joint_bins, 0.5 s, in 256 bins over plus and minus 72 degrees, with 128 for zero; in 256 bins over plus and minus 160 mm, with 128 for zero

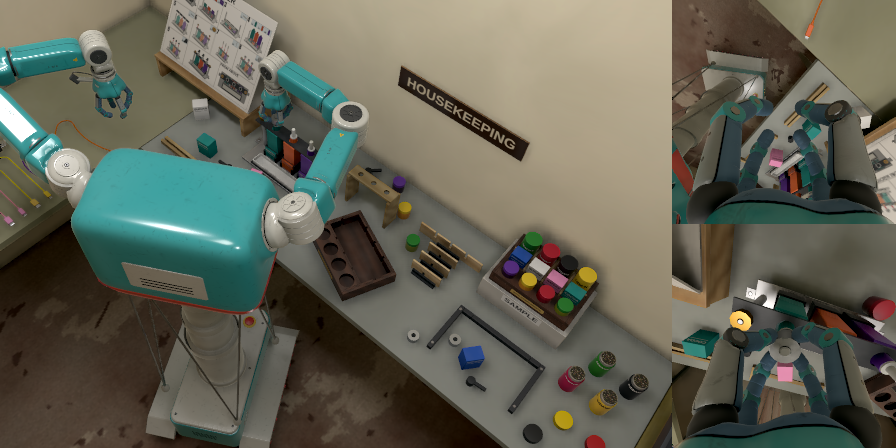R joints 87 33 -72 78 88 -87 -151, 533 -89 172, 6 4 -100, -84 -53 -7, 25, tips 0 -18 123, 20 0 123, 0 21 123, -19 0 123. L joints 103 88 -88 122 -69 85 106, 369 321 270, -1 -1 -100, 60 80 -1, 35, tips 0 24 123, 24 0 123, 0 -24 123, -24 0 123. Torso joints 429. Base. Camera -728 -468 1545, 55 8 -83, 19 -98 4

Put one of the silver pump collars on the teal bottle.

126 127 127 127 126 129 128 21 128 128 128 128 128 128 128 128 128 128 128 128 128 128 128 128 128 128 128 70 128 128 128 128 128 128 128 128 128 128 128 128 128 128 128 128
